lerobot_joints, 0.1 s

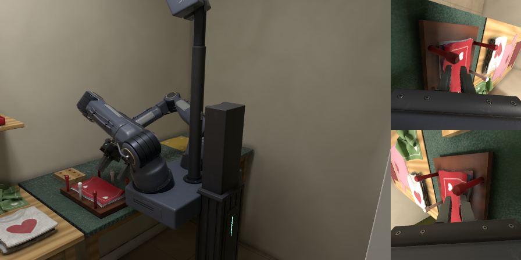R joints 15 72 45 97 -50 23 -131, 462 112 97, 1 71 -70, -1 -70 -71, 16. L joints -8 72 38 116 -70 97 105, 299 114 97, 1 71 -71, 1 71 71, 16. Torso joints 571. Base. Camera -700 888 680, 58 -77 -27, -79 -61 4
{"right_j1.pos": 14.9, "right_j2.pos": 72.5, "right_j3.pos": 45.5, "right_j4.pos": 97.0, "right_j5.pos": -50.2, "right_j6.pos": 23.2, "right_j7.pos": -130.6, "right_grip.pos": 14, "left_j1.pos": -8.2, "left_j2.pos": 71.5, "left_j3.pos": 37.6, "left_j4.pos": 115.9, "left_j5.pos": -70.2, "left_j6.pos": 97.4, "left_j7.pos": 104.7, "left_grip.pos": 14, "t1.pos": 571.4, "forward.pos": 0.0, "left.pos": 0.0, "turn_left.pos": 0.0}

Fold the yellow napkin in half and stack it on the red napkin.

{"right_j1.pos": 16.1, "right_j2.pos": 71.4, "right_j3.pos": 46.5, "right_j4.pos": 97.8, "right_j5.pos": -49.6, "right_j6.pos": 24.3, "right_j7.pos": -131.2, "right_grip.pos": 14, "left_j1.pos": -9.3, "left_j2.pos": 71.1, "left_j3.pos": 38.4, "left_j4.pos": 114.9, "left_j5.pos": -68.7, "left_j6.pos": 98.3, "left_j7.pos": 104.2, "left_grip.pos": 14, "t1.pos": 571.4, "forward.pos": 0.0, "left.pos": 0.0, "turn_left.pos": 0.0}
